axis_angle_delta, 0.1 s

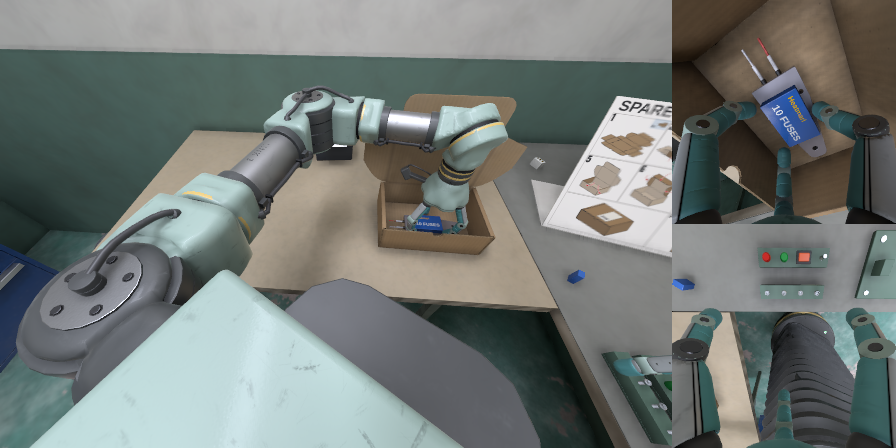R 361 -310 149, 0 0 -100, -100 0 0, 142, tips 0 -82 146, 71 41 147, -71 41 147. L 503 49 37, 0 0 -100, 88 48 0, 72, tips 0 44 147, 38 -22 147, -38 -22 146. Base. Head 34 52. Camera 88 41 483, 51 35 -79, 56 -83 0

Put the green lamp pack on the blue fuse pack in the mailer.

right position: 0.0 0.0 0.0; thumb: 0.0 -0.1 0.1; index: -0.1 0.0 0.0; middle: 0.0 0.0 0.0
left position: -0.1 0.2 3.7; rotation: 0.42 0.56 -0.72 0.1; gripper: 7.2; thumb: 0.0 0.0 0.0; index: 0.0 0.0 0.0; middle: 0.0 0.0 0.0
base: 0.0 0.0 0.0
